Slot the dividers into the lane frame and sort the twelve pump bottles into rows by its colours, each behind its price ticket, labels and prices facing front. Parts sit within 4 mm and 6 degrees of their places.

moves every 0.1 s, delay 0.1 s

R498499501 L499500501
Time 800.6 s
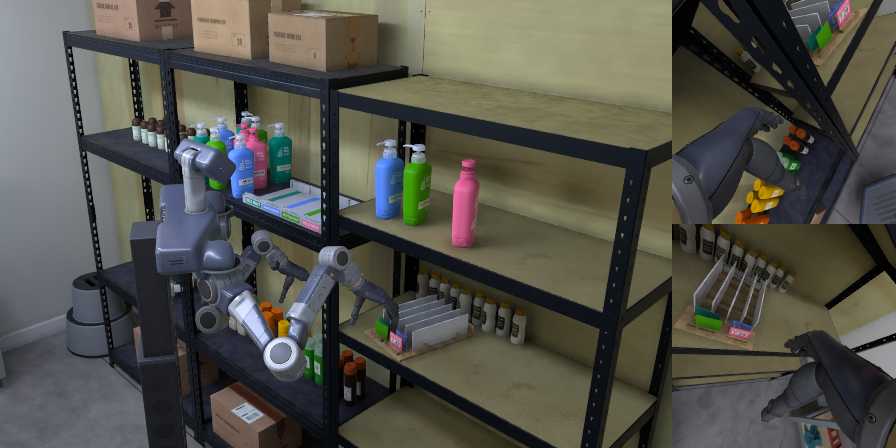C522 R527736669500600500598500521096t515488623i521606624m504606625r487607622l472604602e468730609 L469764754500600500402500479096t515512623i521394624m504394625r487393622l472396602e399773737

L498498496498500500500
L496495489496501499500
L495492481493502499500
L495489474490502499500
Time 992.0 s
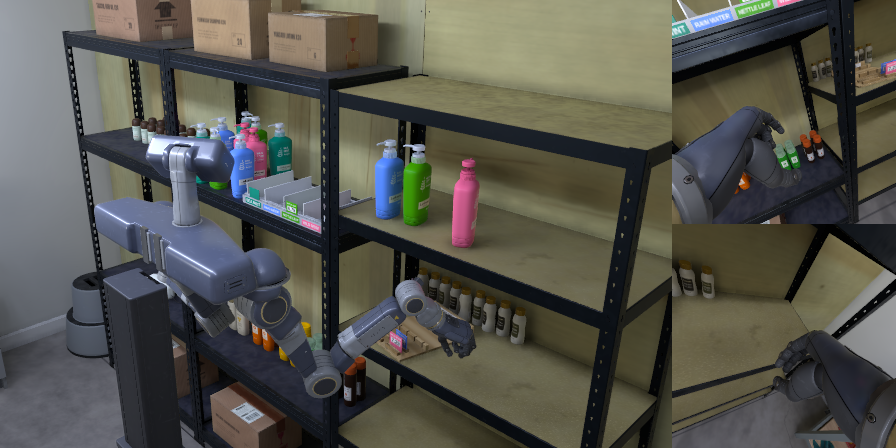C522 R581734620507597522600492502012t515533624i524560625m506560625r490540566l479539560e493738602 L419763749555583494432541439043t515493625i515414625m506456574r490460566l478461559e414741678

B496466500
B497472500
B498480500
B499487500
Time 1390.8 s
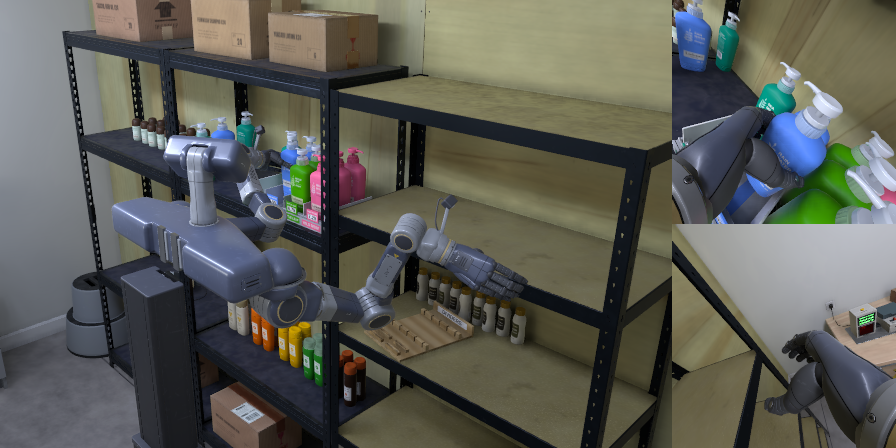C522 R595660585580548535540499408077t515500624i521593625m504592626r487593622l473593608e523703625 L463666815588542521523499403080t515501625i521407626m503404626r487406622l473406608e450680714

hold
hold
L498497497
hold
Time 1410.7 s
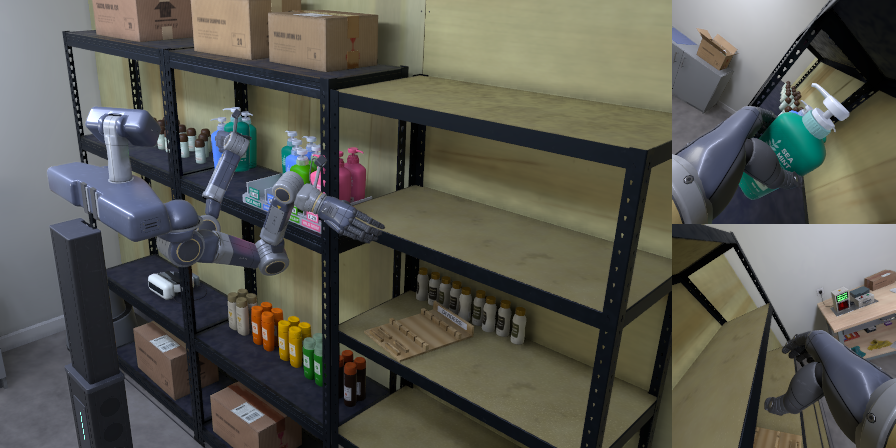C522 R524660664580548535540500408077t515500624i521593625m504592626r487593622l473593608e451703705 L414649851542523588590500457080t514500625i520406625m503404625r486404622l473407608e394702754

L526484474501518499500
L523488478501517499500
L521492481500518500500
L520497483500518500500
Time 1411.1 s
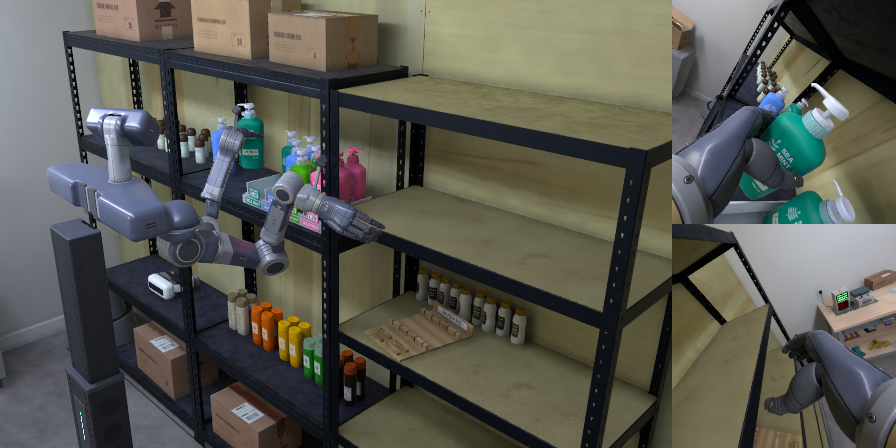C522 R524660664580548535540500408077t515500624i521593625m504592626r487593622l473593608e451703705 L427644839564522574575500434080t514500625i520405625m503404625r486404622l473407608e395701748

L519499484501518500500
L517505486500518500500
L515510488500518499500
L510517492500517499500
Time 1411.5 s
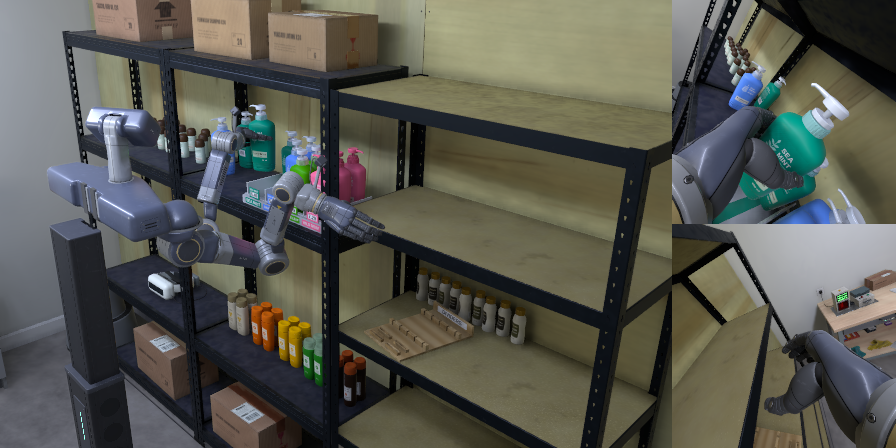C522 R524660664580548535540500408077t515500624i521593625m504592626r487593622l473593608e451703705 L437645832582522553554500416080t515500625i520405625m503404625r486404622l473407608e395703744

L504524495501517500500
L500528498501515500500
L498529501500513500500
L500524504500511500500
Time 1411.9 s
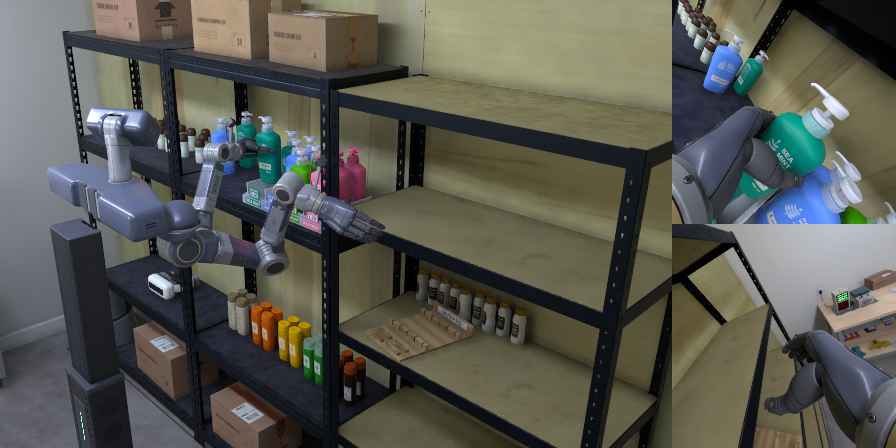C522 R524660664580548535540500408077t515500624i521593625m504592626r487593622l473593608e451703705 L441657829592522531532501405080t515500625i520405625m503404625r486404622l473407608e390713745

L503518506500507499500
L507513508500503499500e497504503
L508508509500501500500
L506503505
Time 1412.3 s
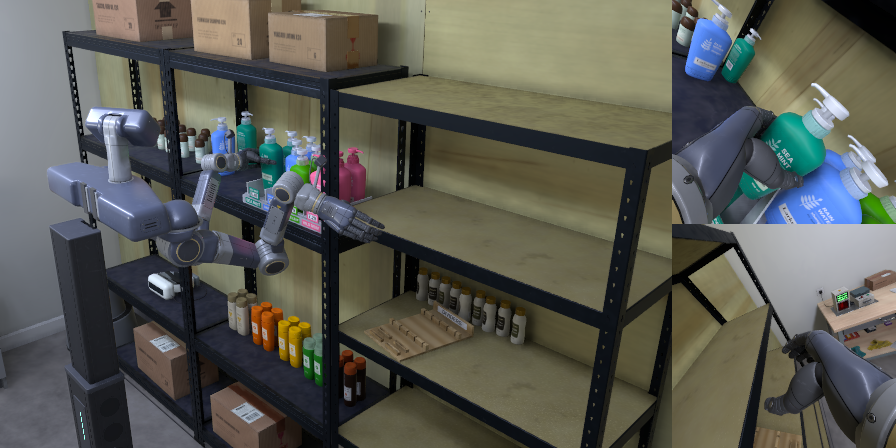C522 R524660664580548535540500408077t515500624i521593625m504592626r487593622l473593608e451703705 L444666833595521523523501403080t514500625i520405625m503404625r486404622l473407608e388716746

hold
hold
hold
hold
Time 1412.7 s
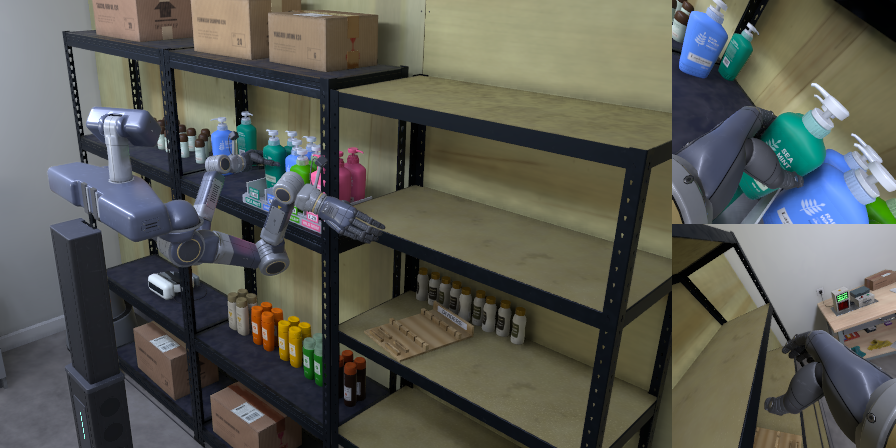C522 R524660664580548535540500408077t515500624i521593625m504592626r487593622l473593608e451703705 L445667834595521523523501403080t514500625i520405625m503404625r486404622l473407608e388716747

hold
L497497500
hold
hold
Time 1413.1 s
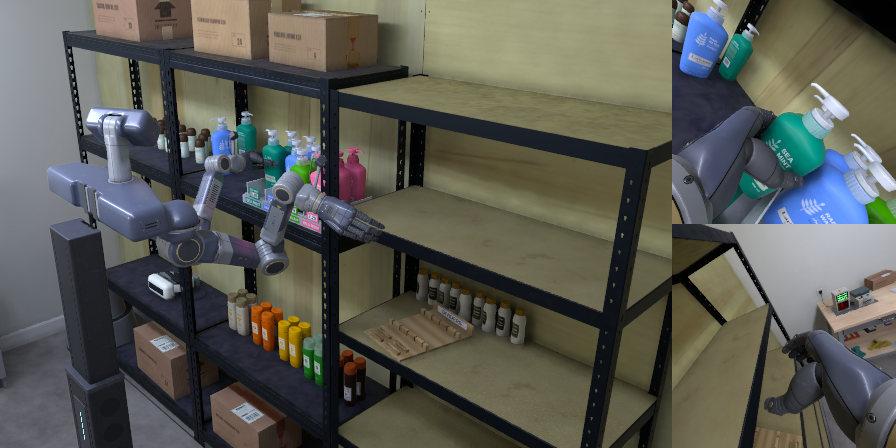C522 R524660664580548535540500408077t515500624i521593625m504592626r487593622l473593608e451703705 L445666834595522523523501403080t514500625i520405625m503404625r486404622l473407608e388716747

Lt505455494i501524501
hold
hold
L499499500500500500500
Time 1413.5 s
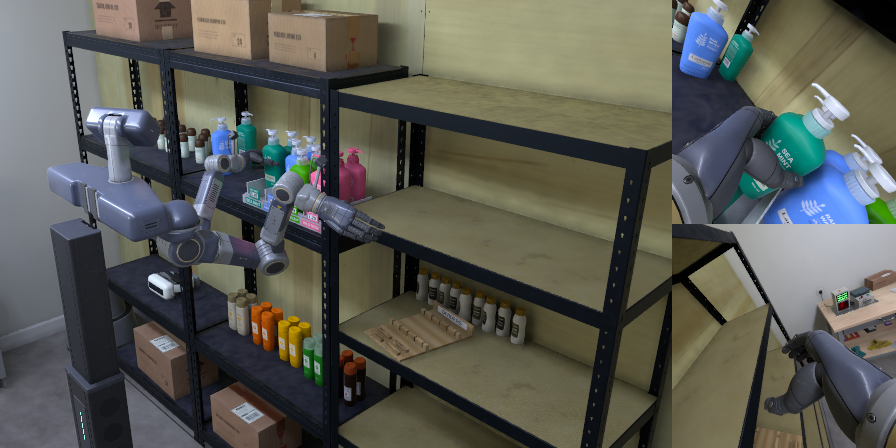C522 R524660664580548535540500408077t515500624i521593625m504592626r487593622l473593608e451703705 L445666834595521523523501403080t514500625i520405625m503404625r486404622l473407608e388716747

L502502503500500501500
L504504505499499501500
L504504505499499501500
L503504503
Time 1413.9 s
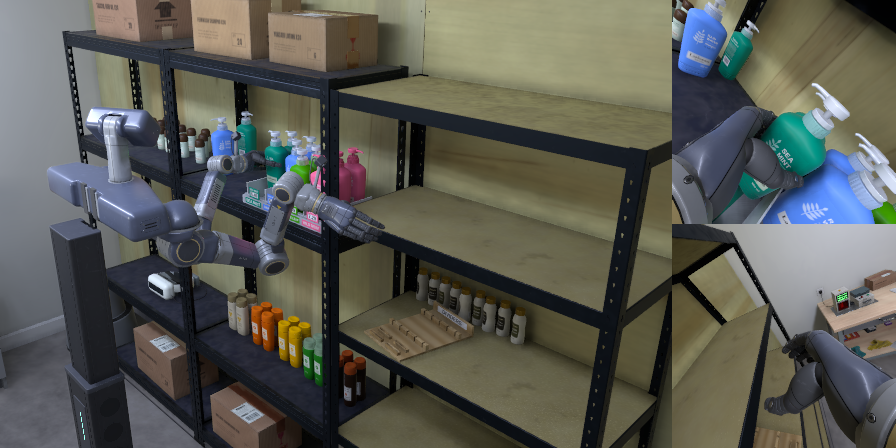C522 R524660664580548535540500408077t515500624i521593625m504592626r487593622l473593608e451703705 L447669836594524523524500403080t514500625i520405626m503404625r486404622l473407608e388716747

L501504502500500501500
L499503501
L498502500
L497501499
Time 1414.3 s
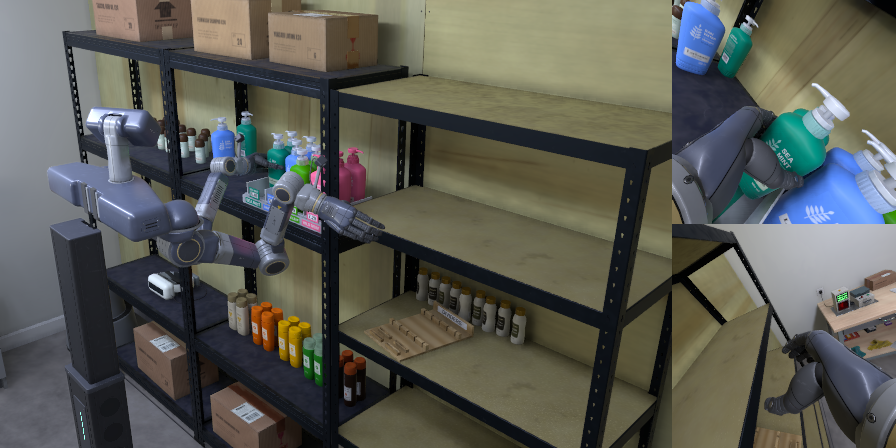C522 R524660664580548535540500408077t515500624i521593625m504592626r487593622l473593608e451703705 L449671837594525523524501403080t514500625i520405626m503404625r486404622l473407608e387717748

hold
hold
Lt503465497i501513501m500501500r500496500l500497499
Lt496514497i500493499m500484498r499488498l499489495
L498498499t496513498i500492499m500482498r499484496
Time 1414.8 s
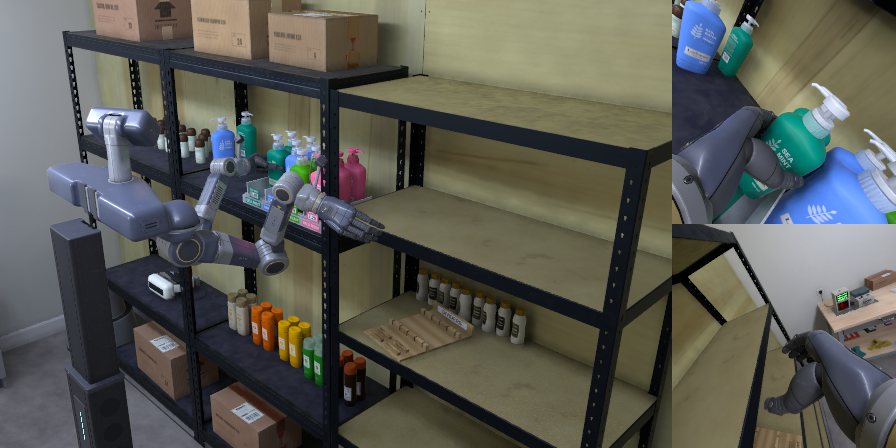C522 R524660664580548535540500408077t515500624i521593625m504592626r487593622l473593608e451703705 L448672837594525523524500403081t514500625i520404625m503403625r486402622l473405607e387717748

Lt497512498i500494499m500482496r499485496l499491495
L499502500t499507498i501495499m500491499r500493499l499493496
Lt500499500m500498501r500498501
Lt500497501i501501501m500503502r500502502
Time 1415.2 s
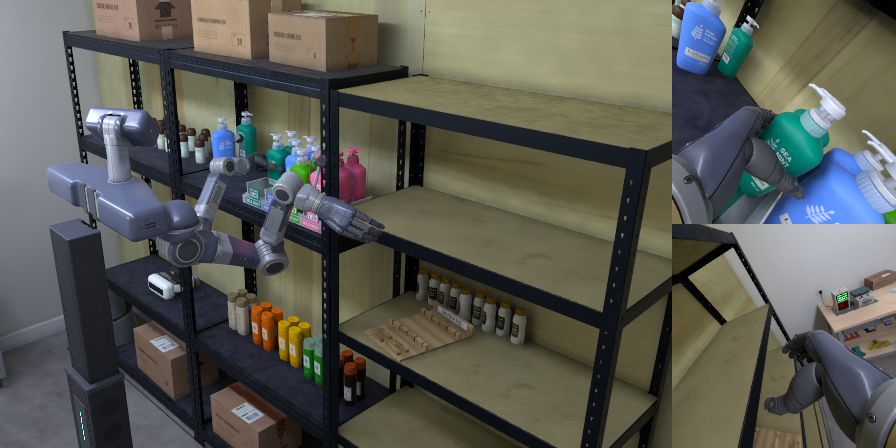C522 R523660664580548535540500408077t515500624i521593625m504592626r487593622l473593608e451703705 L448671837594524523524500403096t511513622i521395624m503383623r485386618l472395602e387717748

Li501503502
Li500505502
L498500499i499502500
Li498496498
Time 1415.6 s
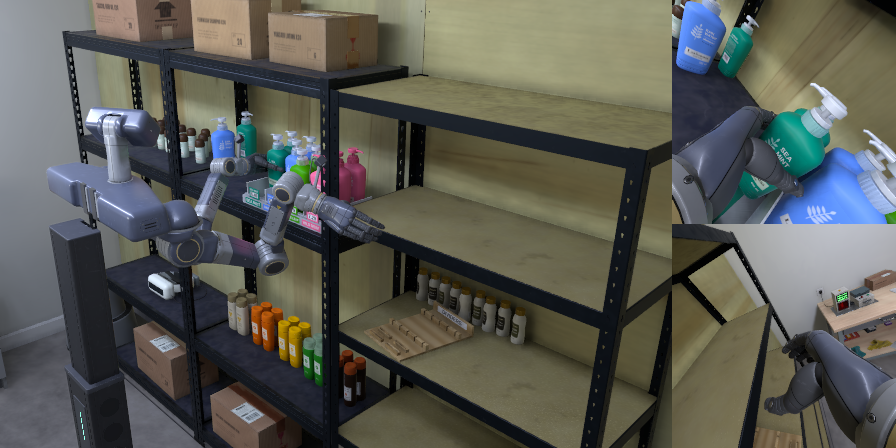C522 R524660664580548535540500408077t515500624i521593625m504592626r487593622l473593608e451703705 L448671837594524523524501403096t511510623i522396625m503387624r485388620l471392600e387717748

Li497489495
Lt501497501i498488495m501498500r501498499l499500500
Lt501495501i501489495
Li503492497
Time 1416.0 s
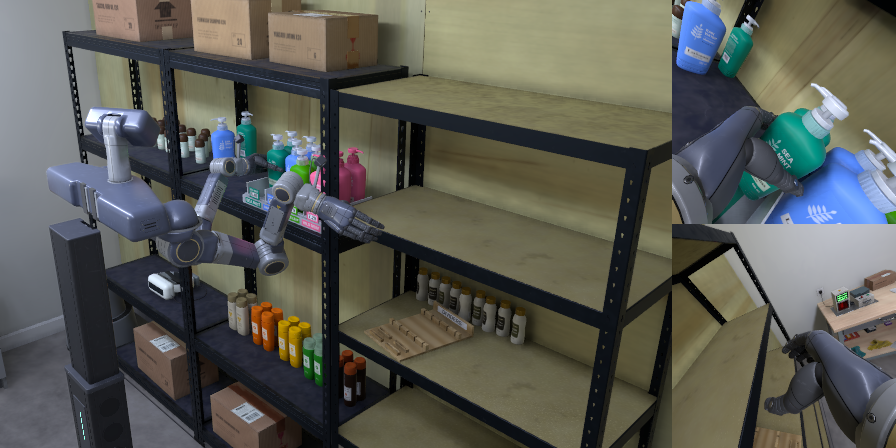C522 R524660664580548535540500408077t515500624i521593625m504592626r487593622l473593608e451703705 L448671837594525523524501403096t511508624i519389622m504386624r486387620l471392600e387717748

Li503499500
Li501502501
hold
hold
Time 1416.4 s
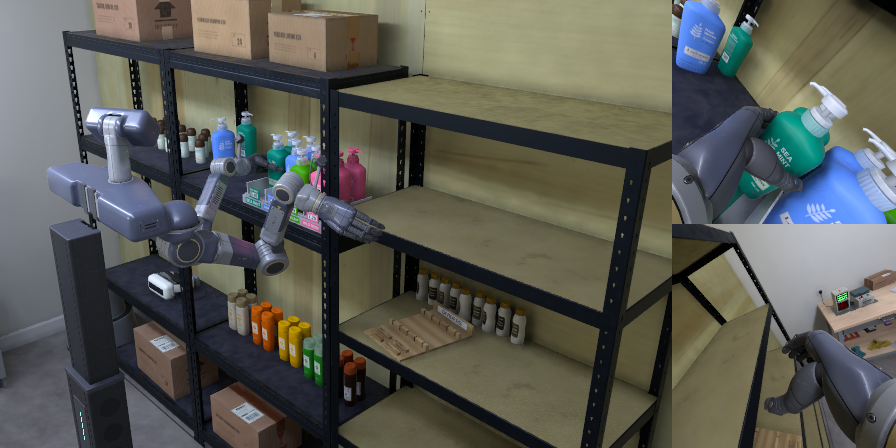C522 R524660664580548535540500408077t515500624i521593625m504592626r487593622l473593608e451703705 L448671837594525523524501403096t512504625i522386621m504385624r486386619l470393601e387717748

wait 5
L498500500
L498500501
hold
hold
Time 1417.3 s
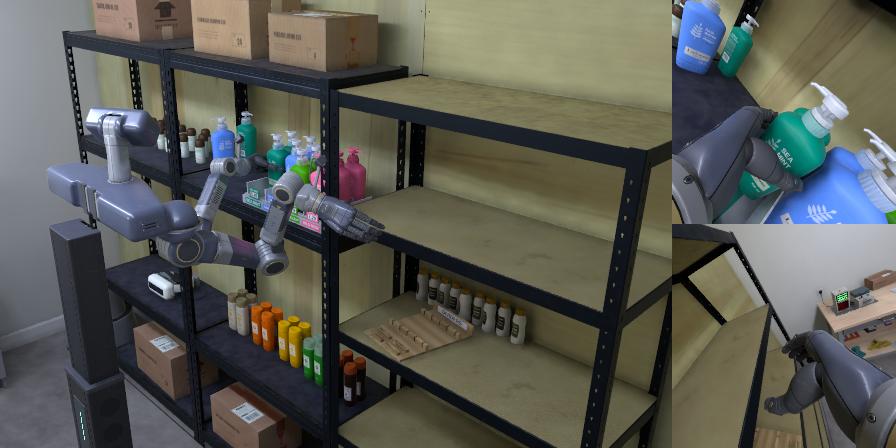C522 R524660664580548535540500408077t515500624i521593625m504592626r487593622l473593608e451703705 L448672837594525523524501403096t512504625i522387621m504385624r486386619l470393601e387717748

L494499496
L489499492
L485499490
L480499490
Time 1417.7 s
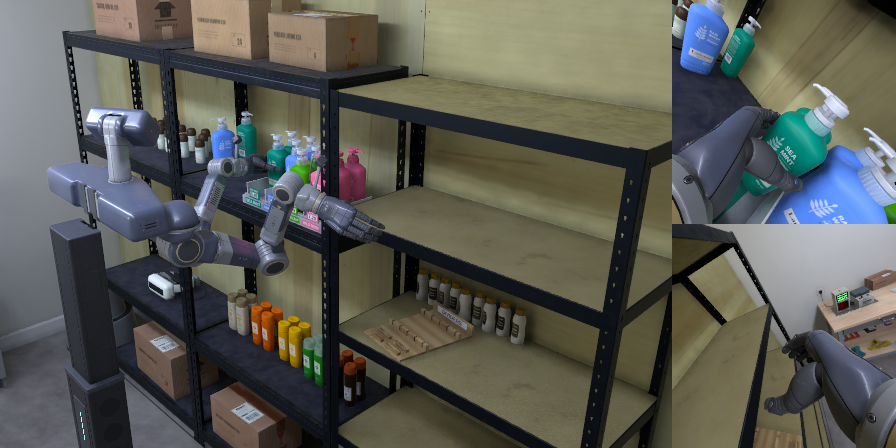C522 R524660664580548535540500408077t515500624i521593625m504592626r487593622l473593608e451703705 L445671834594524523524501403096t512504625i522387621m504385624r486386619l470393601e386719746

L477500493500499500500
L476499498500498500500
L476498506501494500500
L475498515501490500500
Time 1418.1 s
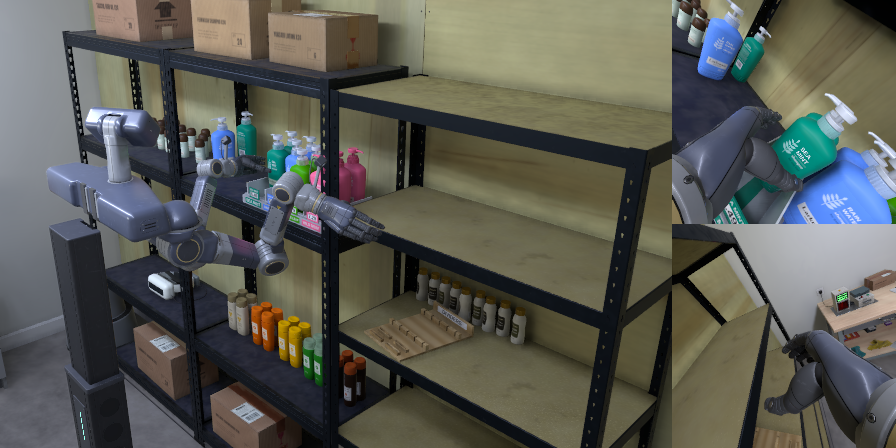C522 R524660664580548535540500408077t515500624i521593625m504592626r487593622l473593608e451703705 L435671834593524528528501404096t512504625i522387621m504385624r486386619l470393601e384721746

L474498521501488501500
L472496524501486501500
L472495527501484500500
L472493529501483500500
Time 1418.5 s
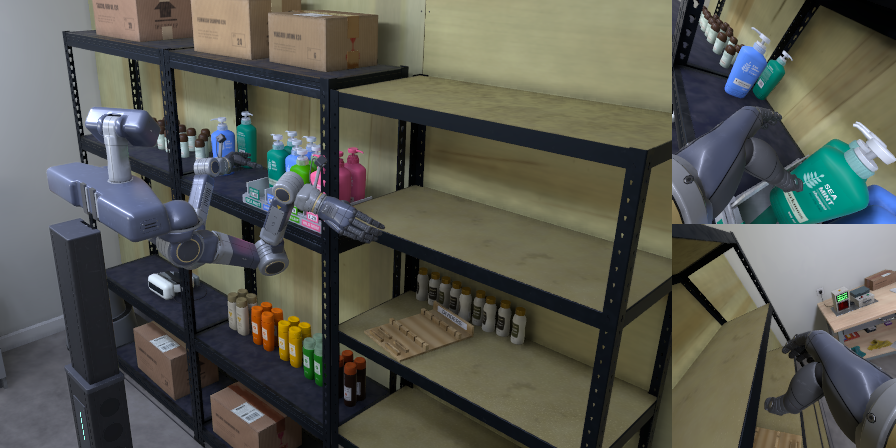C522 R524660664580548535540500408077t515500624i521593625m504592626r487593622l473593608e451703705 L423670845585525547548503412096t512504625i522387621m504385624r486386619l470393601e385720748

L476489527500485500500
L480485525499486499500
L483484521500488498500
L486486516500490498500
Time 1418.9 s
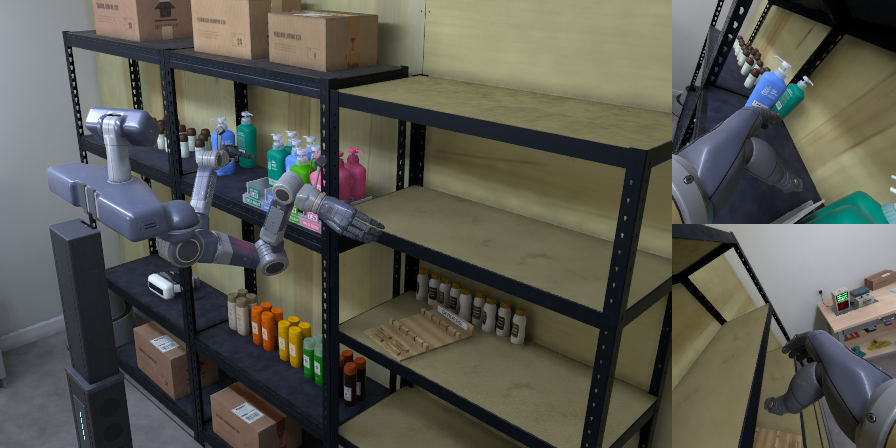C522 R524660664580548535540500408077t515500624i521593625m504592626r487593622l473593608e451703705 L414664857573524564566502425096t512504625i522387621m504385624r486386619l470393601e389713753

L489488512500493498500
L491491508500495498500
L495495504500497499500
hold
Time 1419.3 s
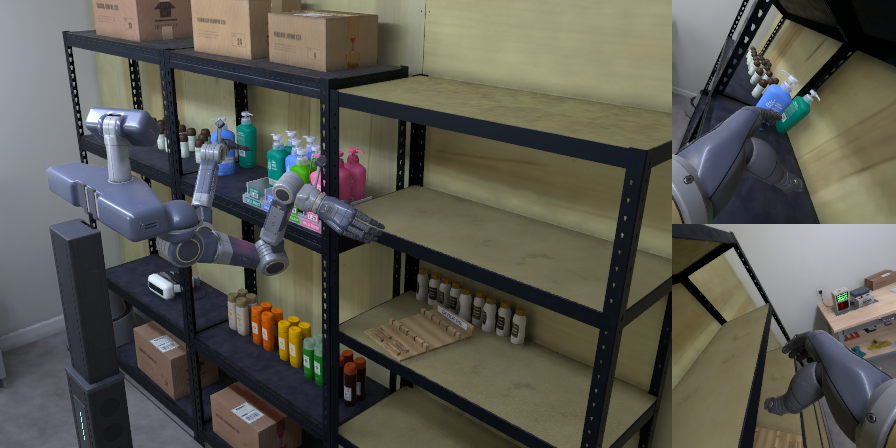C522 R524660664580548535540500408077t515500624i521593625m504592626r487593622l473593608e451703705 L411661862568523570572500430096t512504625i522387621m504385624r486386619l470393601e390709756

hold
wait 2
B501501500
B506508500
B516519500
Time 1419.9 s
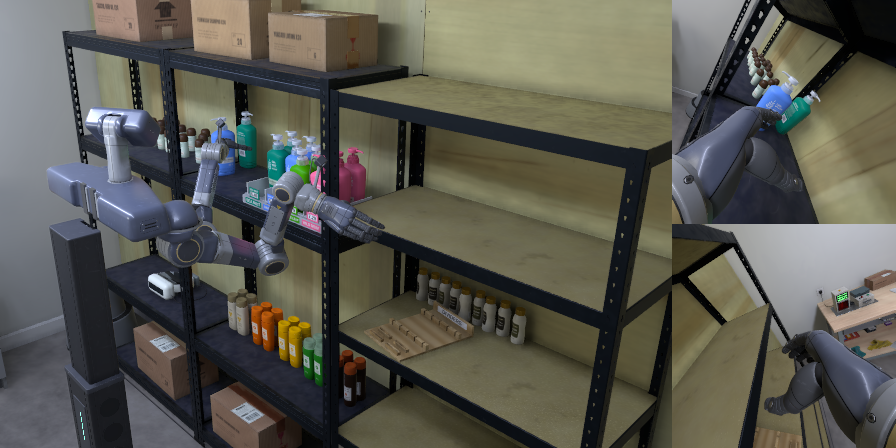C522 R524660664580548535540500408077t515500624i521593625m504592626r487593622l473593608e451703706 L411660862568523570572500430096t512504625i522387621m504385624r486386619l470393601e390709758

B525530500
B528534500
B526532501
B519523501
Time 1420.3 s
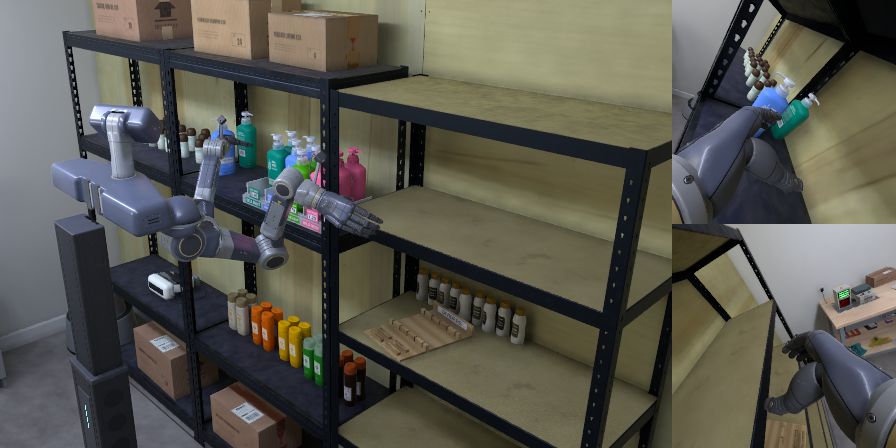C522 R523660682580548535540499408077t515500624i521593625m504592626r487593622l473593608e450703725 L410661880568523570572500430096t512504625i522387621m504385624r486386619l470393601e389709776

B508510500
hold
hold
hold
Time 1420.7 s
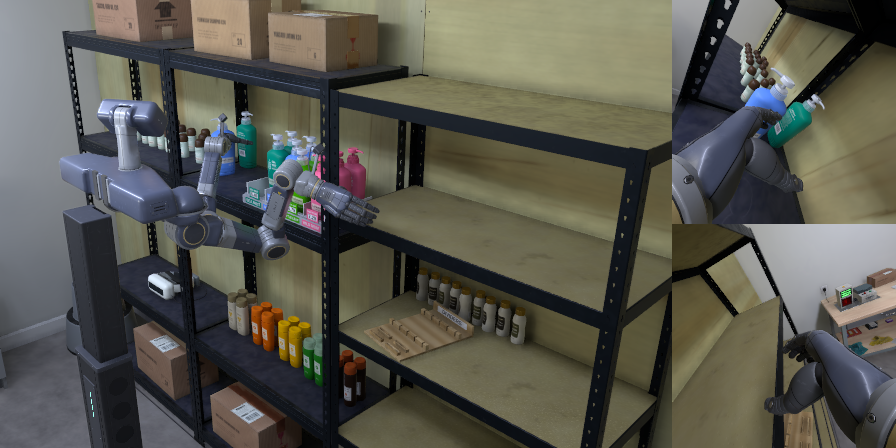C522 R522660687580548535540499408077t515500624i521593625m504592626r487593622l473593608e451702727 L409661885568522570572500430096t512504625i522387621m504385624r486386619l470393601e389710778

L499503506
hold
hold
hold
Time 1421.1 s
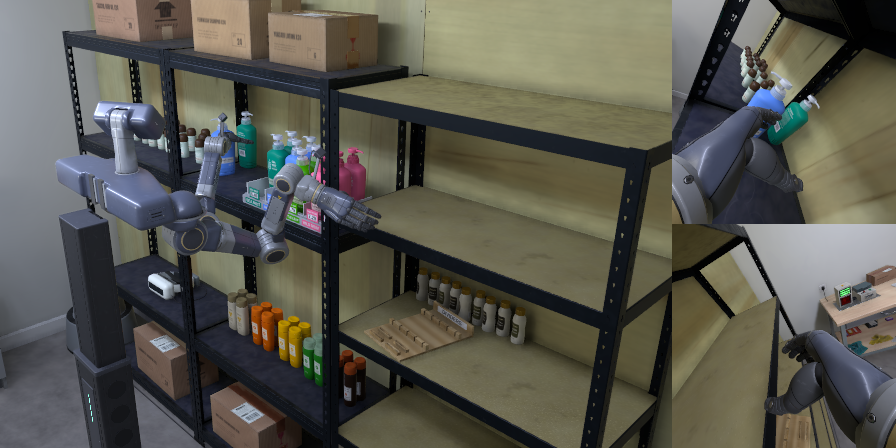C522 R523660687580548535540500409077t515500624i521593625m504592626r487593622l473593608e450703728 L410661885568523570572500430096t512504625i522387621m504385624r486386619l470393601e389709779

hold
hold
R499500495 L497499495500497500500t503508498i499508503m500509501r501508502l502503502
L494503500500494499500r501507502
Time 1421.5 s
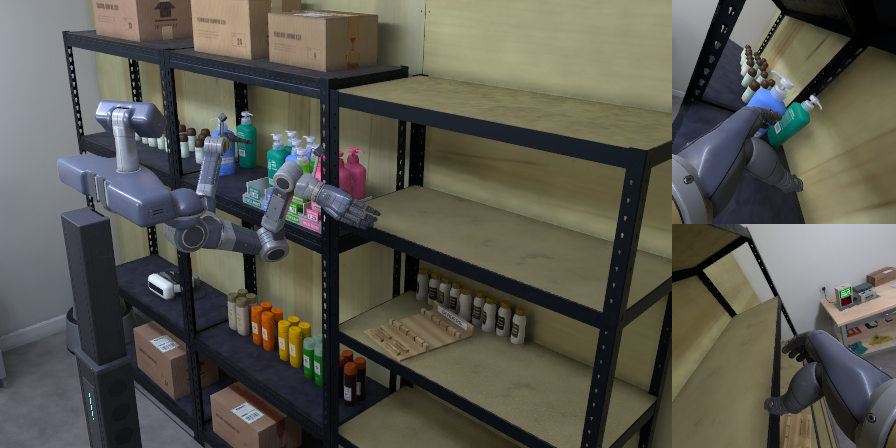C522 R522660686580548535540500408077t515500624i521593625m504592626r487593622l473593608e450703727 L409660884567522570572500431096t512504625i522387621m504385624r486386619l470393601e389709779

L491507504500491499500r501506502l501502501
L489508504500488499500
L487508503501485499500
L486508501501484499500
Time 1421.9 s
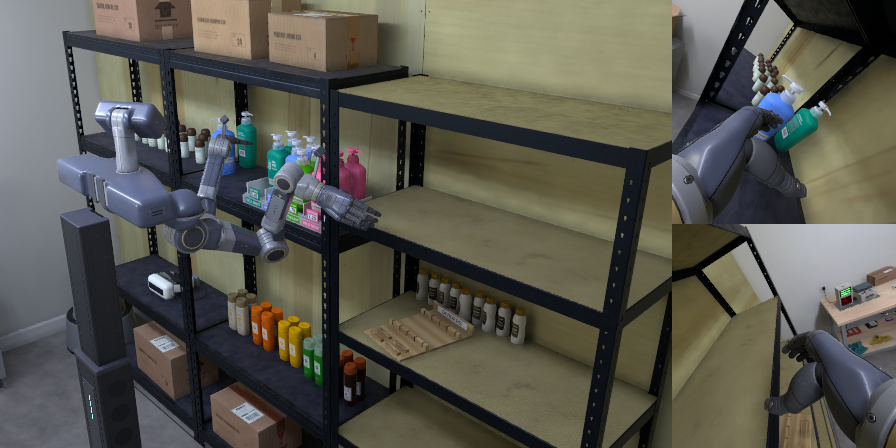C522 R523660687580548535540500408077t515500624i521593625m504592626r487593622l473593608e450703728 L406663886556522580582499443096t515512623i521394624m504394625r487393621l472397603e388712778

R498499497 L484508500500483500500
L484508502499483500500
L483509506499483500500
L480509510500483500500
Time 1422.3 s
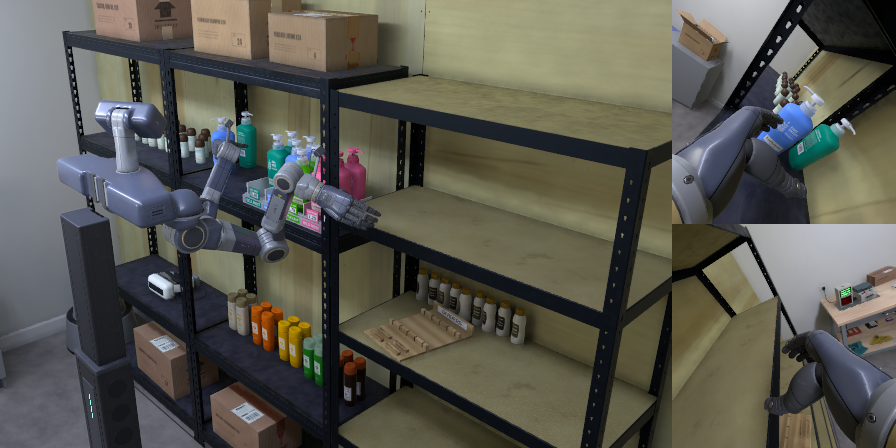C522 R522660686580548535540500408077t515500624i521593625m504592626r487593622l473593608e450703727 L399667887533522592594499466096t515512623i521395624m504394625r487393621l472398603e387712780

L480509511500484501500
L482508510500485501500
L484506509500487500500
L487504509500490500500
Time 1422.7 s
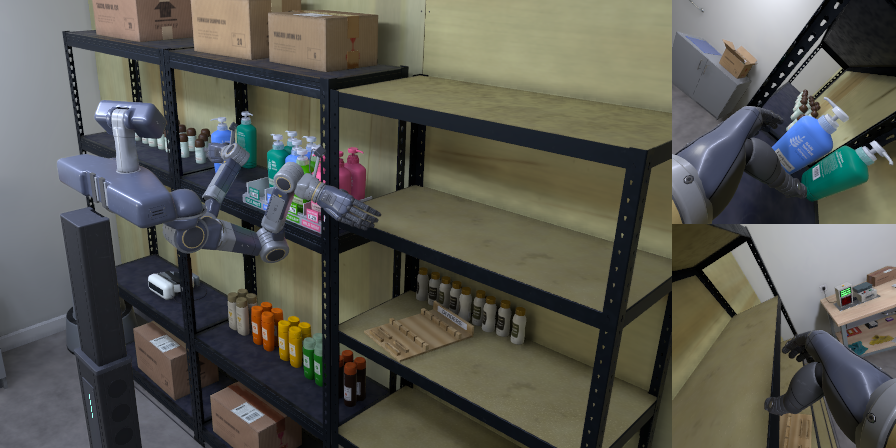C522 R523660687580548535540500408077t515500624i521593625m504592626r487593622l473593608e450703727 L390671892510522597600500490096t515512623i521395624m504394625r487393622l472398603e386711787

L492502510500494500500
L495501512e501491509
L497500508
L498500502
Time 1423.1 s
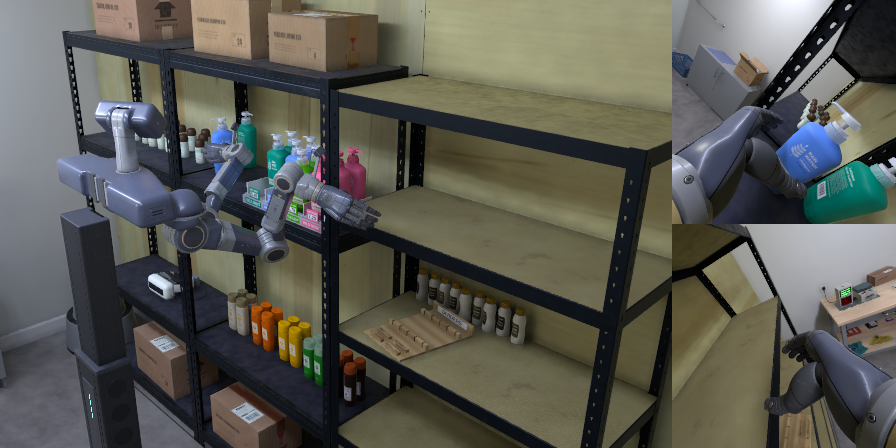C522 R523660687580548535540500408077t515500624i521593625m504592626r487593622l473593608e450703727 L387672897502522598600500498096t515512623i521395624m504394625r487393622l472398603e386708790

hold
hold
hold
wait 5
L498500500500499500500
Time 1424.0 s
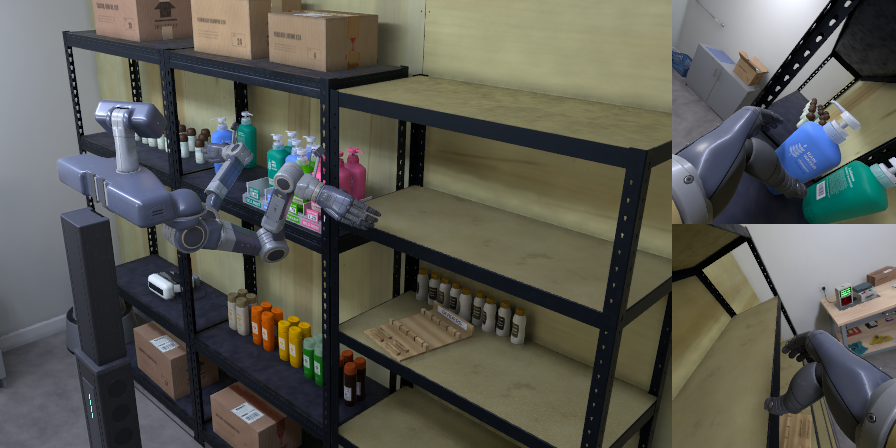C522 R523660687580548535540500408077t515500624i521593625m504592626r487593622l473593608e450703727 L387672897502522598600500498096t515512623i521395624m504394625r487393622l472398603e386708790

hold
L498499499
hold
hold
hold
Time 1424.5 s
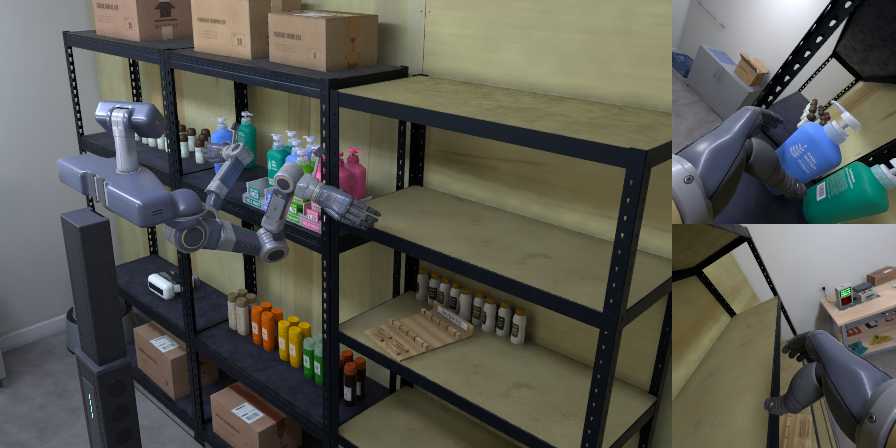C522 R523660687580548535540500408077t515500624i521593625m504592626r487593622l473593608e450703727 L387672897501522598600500498096t515512623i521395624m504394625r487393622l472398603e386708790

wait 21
L498501508
L498502517499500500500
L498501522
L497501523500499499500
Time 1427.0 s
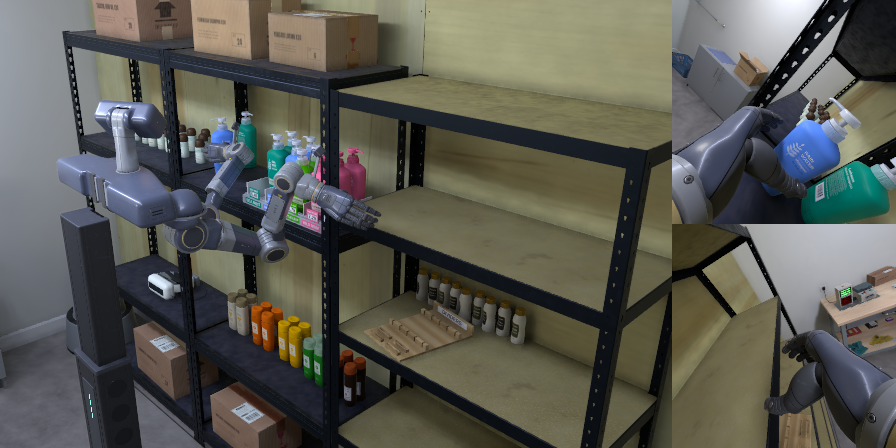C522 R523660687580548535540500408077t515500624i521593625m504592626r487593622l473593608e450703727 L387673902501523597600500499096t515512623i521395624m504394625r487393622l472398603e385705795

L497500520
L497500517500499500500
L498499512
L498499508
